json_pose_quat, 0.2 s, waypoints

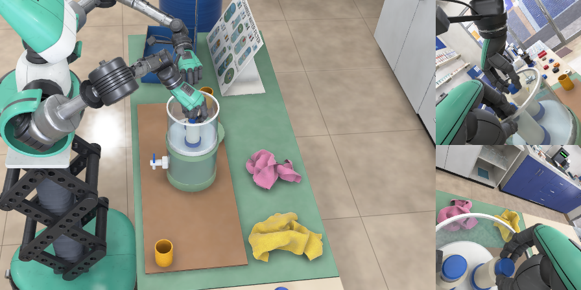R 457 -28 328, 1 1 -100, 87 -49 1, 23, tips 15 28 124, 24 65 125, 5 66 125, -11 43 56, -22 41 51. L 445 92 327, 8 -47 -88, -16 87 -48, 0, tips 15 -41 123, 24 -52 125, 7 -53 125, -10 -43 56, -22 -42 51. Base. Camera 347 -1291 1536, 11 68 -72, 99 -10 5
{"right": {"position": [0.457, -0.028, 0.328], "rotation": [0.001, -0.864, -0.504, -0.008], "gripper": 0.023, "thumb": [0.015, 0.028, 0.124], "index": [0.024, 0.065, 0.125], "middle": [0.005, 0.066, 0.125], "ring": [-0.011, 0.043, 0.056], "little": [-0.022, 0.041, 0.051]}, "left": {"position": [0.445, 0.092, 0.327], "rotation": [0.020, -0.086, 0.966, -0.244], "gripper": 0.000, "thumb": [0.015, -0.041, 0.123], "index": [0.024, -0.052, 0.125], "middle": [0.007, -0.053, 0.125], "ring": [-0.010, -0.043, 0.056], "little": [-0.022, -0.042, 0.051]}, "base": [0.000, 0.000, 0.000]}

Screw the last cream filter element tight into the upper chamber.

{"right": {"position": [0.458, -0.027, 0.329], "rotation": [0.002, -0.835, -0.551, -0.008], "gripper": 0.025, "thumb": [0.015, 0.026, 0.124], "index": [0.024, 0.067, 0.125], "middle": [0.005, 0.067, 0.125], "ring": [-0.011, 0.043, 0.055], "little": [-0.021, 0.041, 0.051]}, "left": {"position": [0.445, 0.091, 0.327], "rotation": [0.021, -0.085, 0.965, -0.247], "thumb": [0.019, -0.076, 0.103], "index": [0.018, -0.032, 0.115], "middle": [0.004, -0.032, 0.111], "ring": [-0.010, -0.044, 0.056], "little": [-0.021, -0.041, 0.052]}}
